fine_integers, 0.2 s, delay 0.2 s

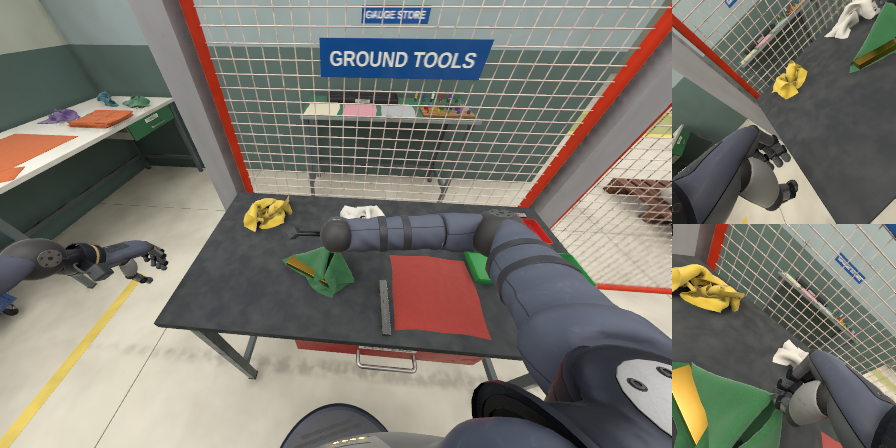R 562 -132 948, 13 -4 -99, 94 -32 14, 0, tips 17 39 123, 22 51 126, 5 46 125, -12 54 120, -28 49 109. L 575 362 963, 1 0 -100, -86 51 -1, 26, tips 15 -26 124, 21 -67 125, 4 -67 125, -13 -68 121, -28 -69 109. Base. Head -15 45. Camera 129 -21 1479, 68 -18 -71, -26 -97 0
56185,-13216,94850,24661,17605,1219,0,1716,3923,12269,2228,5102,12592,484,4610,12485,-1229,5426,12010,-2783,4862,10927,57450,36204,96334,-15457,27294,-93,2613,1497,-2611,12412,2085,-6723,12532,412,-6725,12515,-1258,-6774,12144,-2784,-6942,10916,0,0,0,-2603,7859

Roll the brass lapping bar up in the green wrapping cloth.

56200,-13621,94836,24640,17590,1251,0,1915,6920,10766,1814,2839,11492,513,3660,11993,-1229,5214,12010,-2776,4859,10927,57428,36204,96302,-15454,27295,-86,2639,1496,-2594,12415,2104,-6803,12523,415,-6720,12519,-1276,-6743,12154,-2823,-7023,10948,-9,2,1,-2588,7867
